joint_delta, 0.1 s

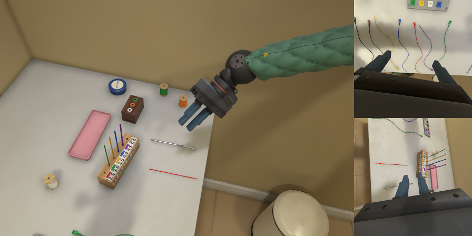R joints 1 129 -22 115 4 39 26, 633 -516 157, 43 63 -65, 71 22 67, 23. L joints 103 26 -85 106 104 -97 81, 680 -40 184, 0 0 -100, 0 -100 0, 110. Torso joints 461. Camera 539 -90 753, 17 -58 -80, -93 -37 7

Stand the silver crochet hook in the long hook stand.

R493515504496451523459502
